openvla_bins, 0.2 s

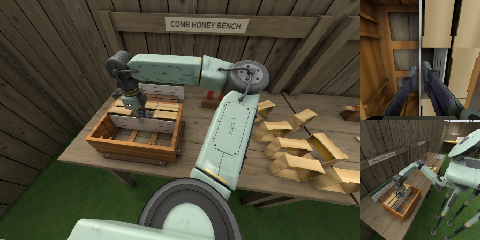R -179 -8 560, 1 65 76, 14 -75 64, 14. Base. Head 8 49. Camera 519, 0 -66 -75

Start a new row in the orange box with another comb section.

128 107 104 128 128 128 30 128 128 128 128 128
